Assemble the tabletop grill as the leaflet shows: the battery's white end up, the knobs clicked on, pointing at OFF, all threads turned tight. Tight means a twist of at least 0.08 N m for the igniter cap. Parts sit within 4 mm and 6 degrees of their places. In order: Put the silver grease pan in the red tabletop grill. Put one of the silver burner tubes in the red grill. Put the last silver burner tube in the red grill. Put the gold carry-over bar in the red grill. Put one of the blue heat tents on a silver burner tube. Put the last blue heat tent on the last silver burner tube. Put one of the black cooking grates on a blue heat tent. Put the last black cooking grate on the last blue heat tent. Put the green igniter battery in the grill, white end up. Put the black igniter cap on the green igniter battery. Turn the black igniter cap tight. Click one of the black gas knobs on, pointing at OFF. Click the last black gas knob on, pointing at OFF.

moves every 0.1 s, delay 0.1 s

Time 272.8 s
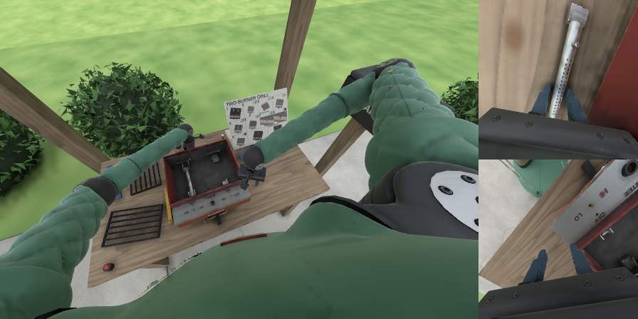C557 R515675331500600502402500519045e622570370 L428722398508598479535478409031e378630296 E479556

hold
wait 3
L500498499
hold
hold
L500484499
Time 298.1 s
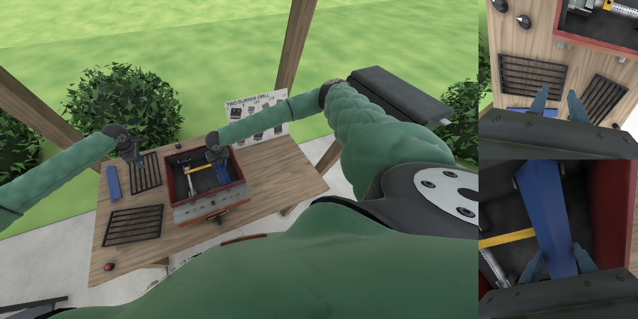C557 R474694365500600500594500535056e591591378 L377676358500600500536500407036e326605243 E479556

R501504499
hold
hold
R501500499500500500516
hold
hold
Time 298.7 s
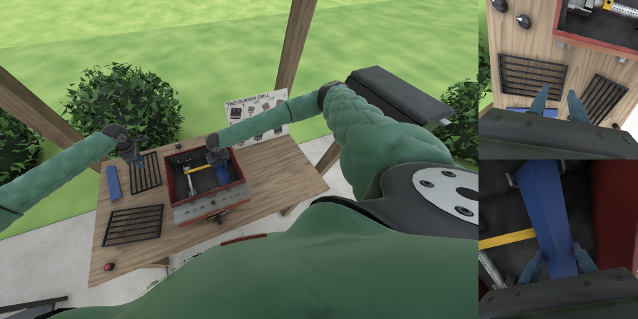C557 R474696365500600500594500535070e591592378 L377676358500600500536500407036e326605243 E479556

hold
R502486500 L495501498500495500540
R502463500e503482505 L485507495500486500540
R501451503e504474507 L473513492501476500540
R500454510 L464518489501468500525
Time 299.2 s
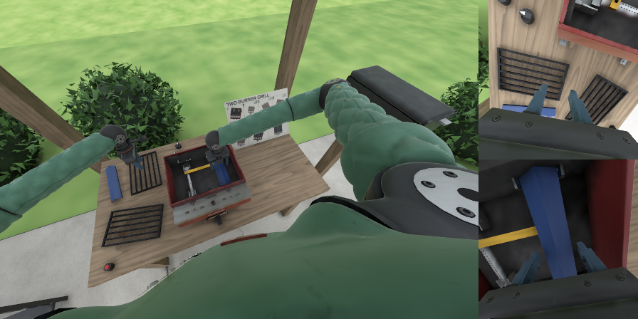C557 R474686365499600500593500536072e593585379 L372678357500600500549500413063e325605239 E479556

R499467511 L459521488500464500500
R500485506 L458522489500464500500
L458522489500463500500
L458522489500462501500
L459521488500463501500e502507493
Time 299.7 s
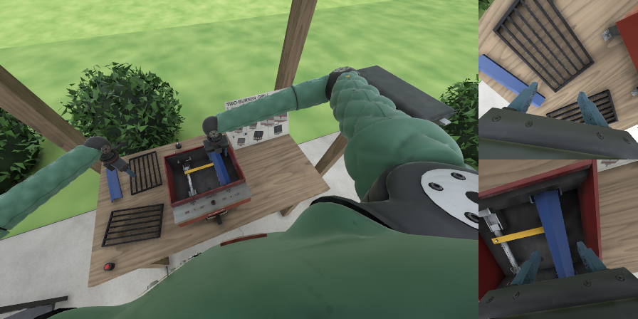C557 R474675369500600500593500536072e594581381 L350691351501600500593499463077e325609229 E479556

L457522488500463500500e502506494
R501498499 L457522488500463500500
L457521488500462501500
L462520489500466501500
L469516491501473501500
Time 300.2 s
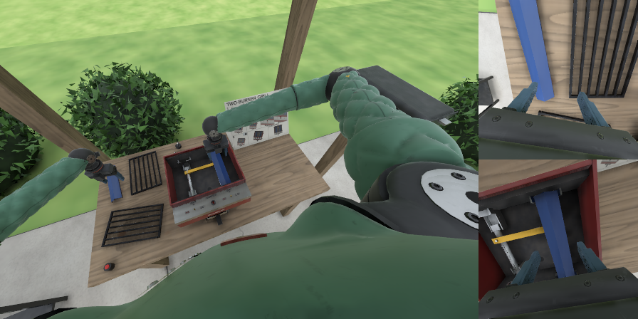C557 R474675369500600500593500535072e594581381 L326703345500600500595500532077e325612223 E479556

L481509494501482501500
L492502497
L500499499500498500500
hold
hold
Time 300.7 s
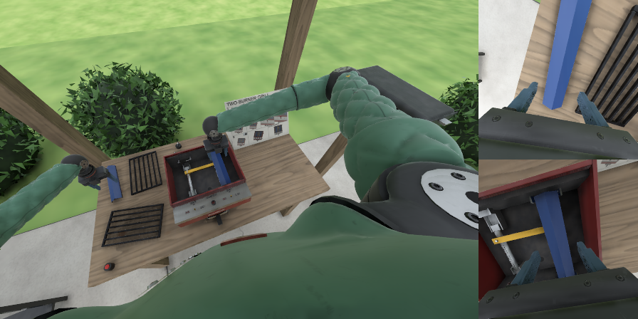C557 R474675370500600500593500535072e595581381 L319707343500600500585499552077e326613222 E479556

hold
hold
R502498499 L502497500
hold
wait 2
L496502507
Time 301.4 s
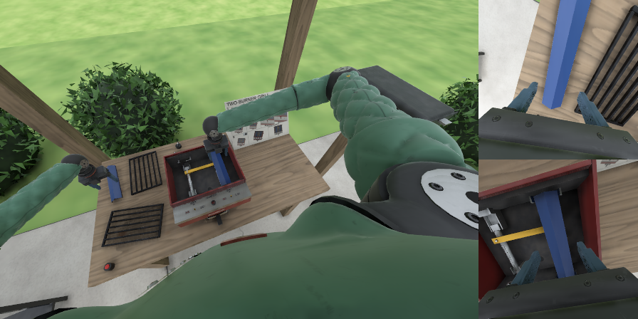C557 R474675369500600500593500535072e595581381 L319707344500600500585500552077e326613222 E479556

L490506515
R501499500 L486512522
L486516524
L491521516500500501500
L497523505e512511524
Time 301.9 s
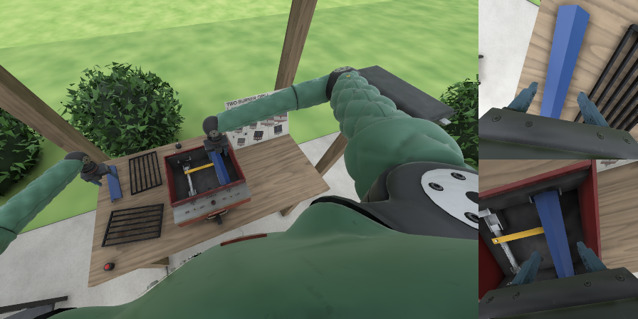C557 R474675370500600500594500535072e595581380 L312714353501600500585499552077e331618234 E479556

L500521499
L501515499
L502509499
hold
hold
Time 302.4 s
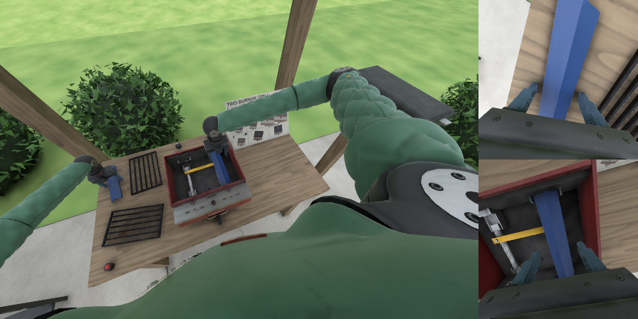C557 R474675369500600500593500535072e595581380 L312724354500600500585500552077e333621237 E479556

L501498499500500500460
L501498499500500500460
L501498499500500500460
L501498499500500500460
L501498499500500500460
L501498499500500500490
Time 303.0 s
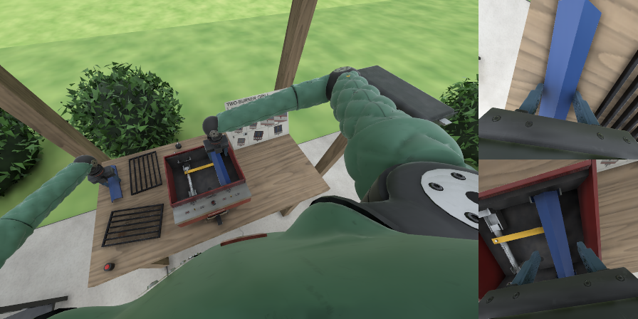C557 R474675369500600500593500535072e595581380 L312724354500600500585500552055e333621236 E479556

L501498499500500500490
L501498499500500500490
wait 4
L503485499
L507471499
L518463499
L532462498500501500500
L541465498500502500500
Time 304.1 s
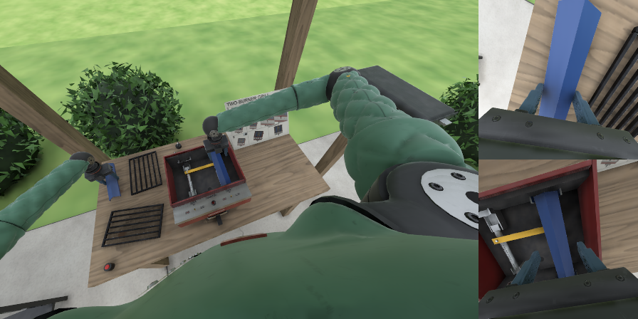C557 R475675369500600500593500535072e595581380 L318712353500600500585500552055e330617231 E479556

L546471498500502500500
L548475497499502500500e500499505
L548476497499503500500e501499507
L549476498e502501508
L550477498500502499500
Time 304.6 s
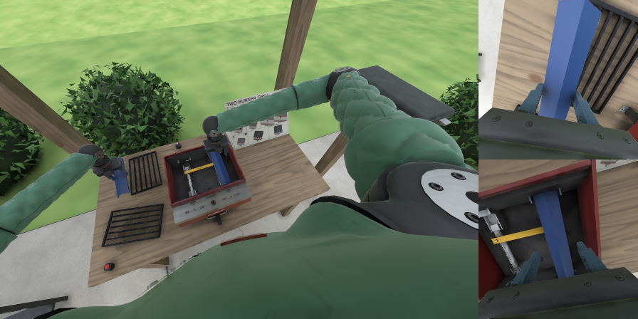C557 R474675369500600500593500535072e594581380 L341698352499600500588501548055e327614229 E479556

L549477498500502499500
L550475498500502500500
L550475497500502500500
L549476497500503500500
L549476497
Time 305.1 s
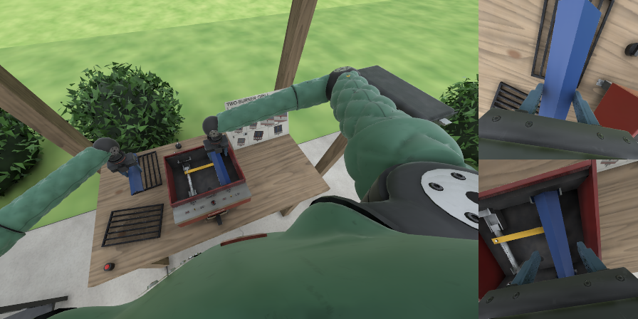C557 R474675369500600500593500535072e594581380 L367686351499600500589500545055e329616231 E479556

L549477498499502500500e508506521
L549480498499502500500e510507523
L550482498500502499500e512510523
L553487497500503499500e514513524
L552491496500503500500
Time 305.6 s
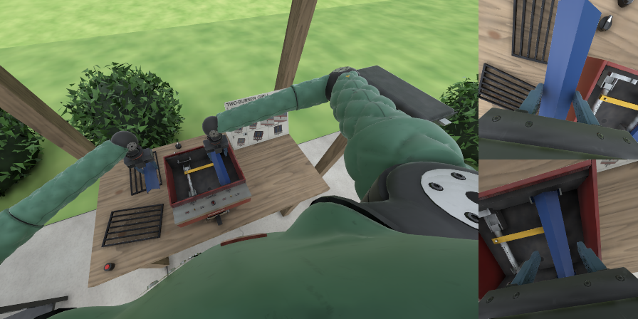C557 R474675369500600500593500535072e594581380 L394676350500600500591500541055e333620240 E479556

L552494497500502500500
L553496497500502500500
L553499497500502500500
L551501497500503500500
L540505497
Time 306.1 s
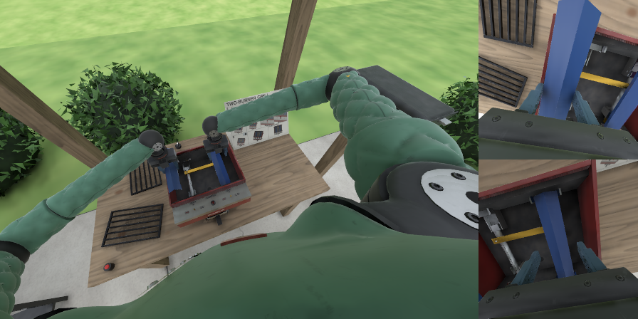C557 R474675369500600500593500535072e594581380 L422675349500600500593500537055e343629252 E479556

L530509497
L516507498e509505510
hold
hold
hold
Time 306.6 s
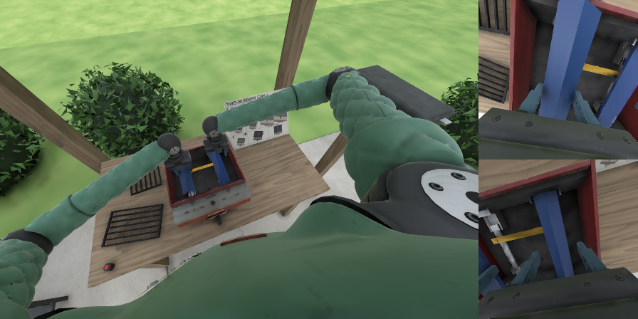C557 R474675369500600500593500535072e593581380 L432678348500600500593500536055e347632255 E479556

hold
L500498499500501500500
L500502499
L500510499500500500500
L500518499
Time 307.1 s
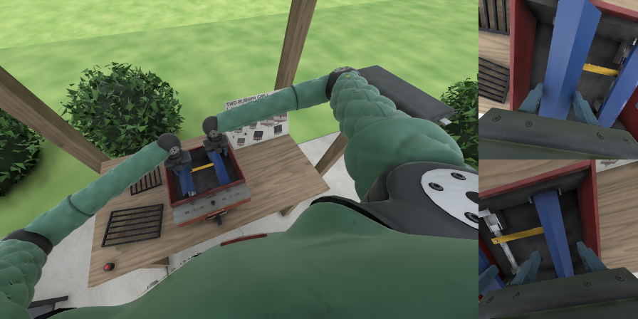C557 R474675369500600500593500535072e594581380 L432680348500600500594500535055e347633255 E479556

L499524500
L499525500
L499522499500499499500
L500516499
L500512499
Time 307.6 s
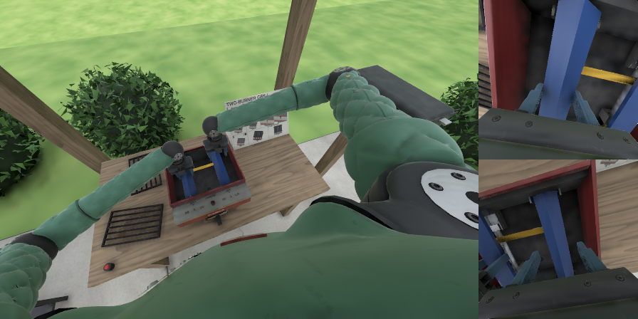C557 R474675369500600500593500535072e594581380 L432693348501600499593500536055e350637252 E479556

L500507499
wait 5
L500499498
hold
hold
hold
L500500499500500500516
hold
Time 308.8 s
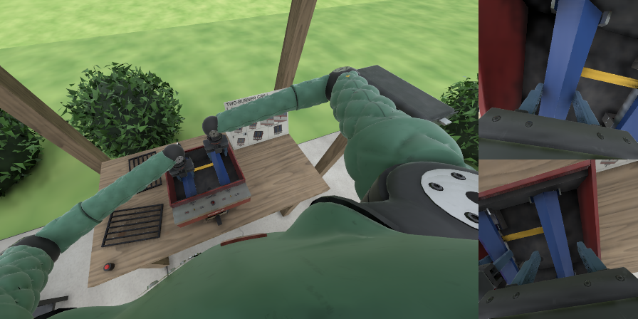C557 R474675369500600500593500535072e593581380 L432696348500600499593500536055e350637252 E479556

hold
L500499499
R505499505 L500491499
R514499515 L500478499
R524498526 L500464499
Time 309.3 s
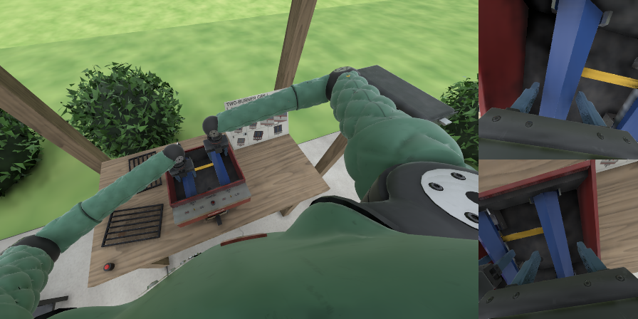C557 R475675371500600500593500536072e597580380 L432693348501600499593500536071e350636252 E479556

R532498536e523490494 L498453499500500500503e492484512
R536499541e525490493 L487457501
R537499543e525492492 L468472505500499500500
R537499542e523493492 L454488507
R535498541e518494493 L449495508500499500500
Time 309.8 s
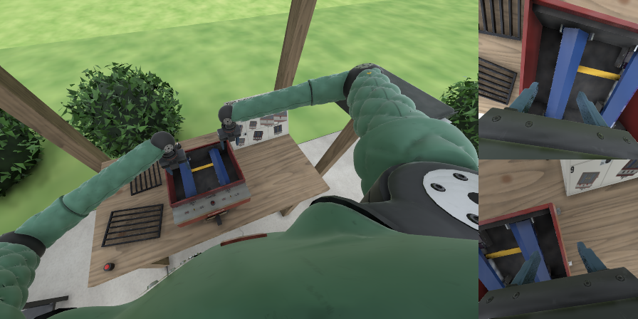C557 R491675390499600500594501535072e609576376 L424676349500600500593500536074e343629253 E479556

R533498539e515495494 L445498508
R526499530e508496497 L448499508
R518499520e502500499 L448501508
R508498508 L448505508500499500500
L449512508
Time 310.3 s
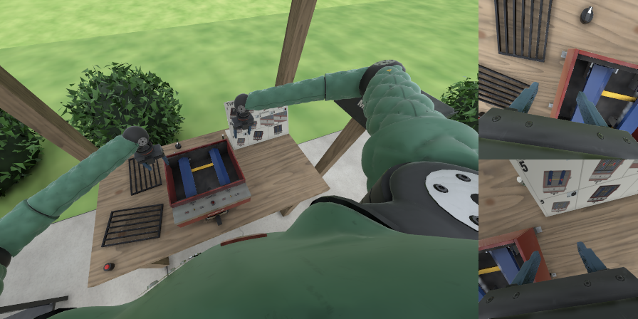C557 R507675409500600500594501535072e619572372 L394676355501600499593500537074e333619243 E479556

L453521507501499501500
L459530506
L463537505
L467540505500499500500
L469540505
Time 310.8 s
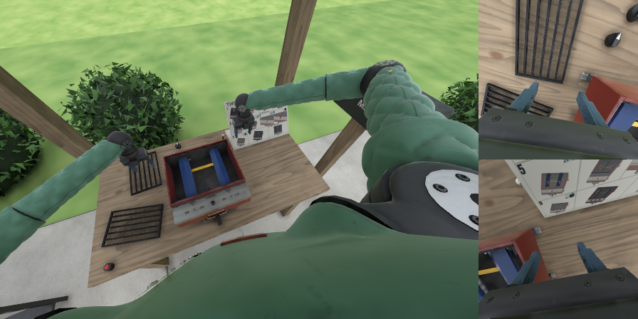C557 R507675409500600500593500535072e619572372 L371691359500600500592500539074e332620239 E479556

L473536504e507508508
L478530503
L485519502
L494508500
hold
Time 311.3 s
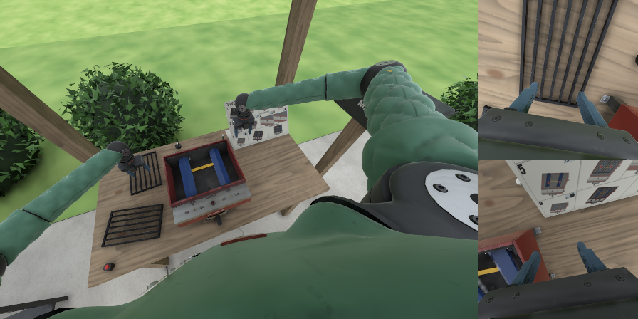C557 R507675409500600500593500535072e619572372 L359707361501600499592500539074e334622240 E479556

hold
hold
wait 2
L501498500
hold
hold
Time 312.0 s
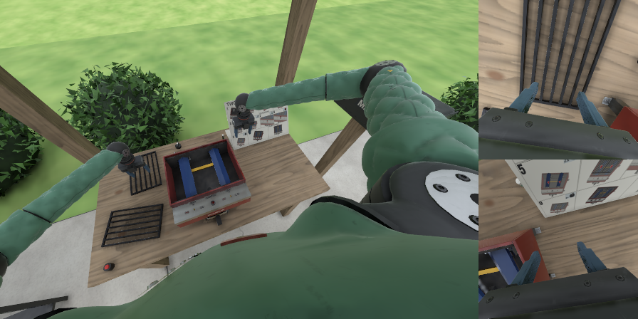C557 R507675409500600500593500535072e619572372 L359707361500600500592500539074e334622240 E479556

hold
L495502507
L489506517501499500500
L484510526
L483514527500499501500
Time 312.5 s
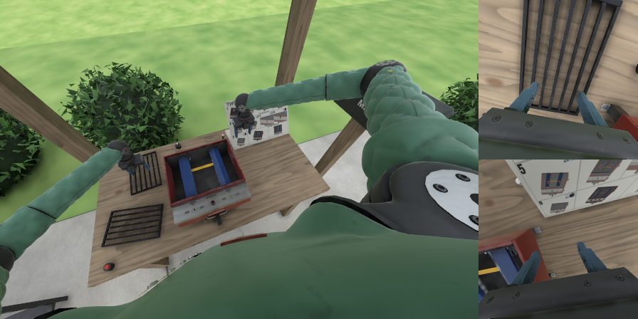C557 R507675409500600500593500535072e619572372 L355710368501600500592499540074e337624246 E479556

L488520519
L495524508
L499524501
L500519499
L500510499
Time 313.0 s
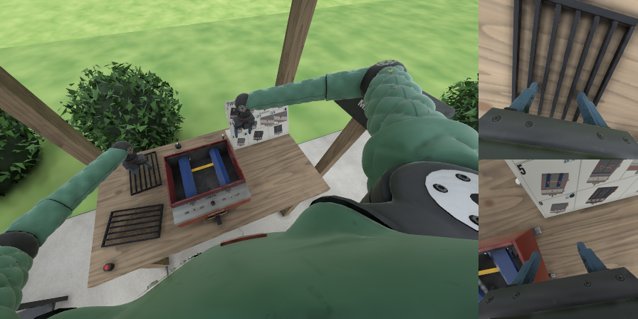C557 R507675408500600500593500535072e620572371 L351722373500600500591500540074e343628252 E479556

hold
hold
L500499499500500500460
L500499499500500500460
L500498499501500500460
L501498499501500500490
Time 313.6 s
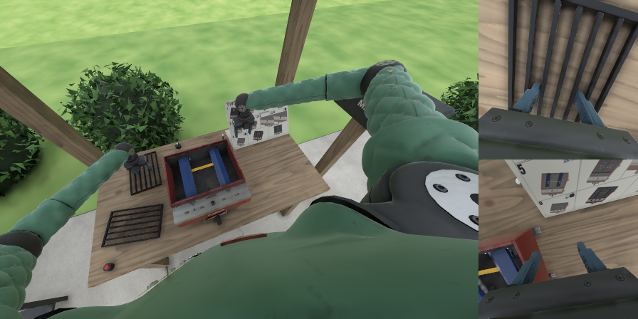C557 R507675408500600500593500535072e619572372 L351723374500600500591500540063e343629252 E479556

L500498499500500500490
L501498499500500500490
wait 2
L500484499e499494507
L500469499e494488505
L500451500e490484503
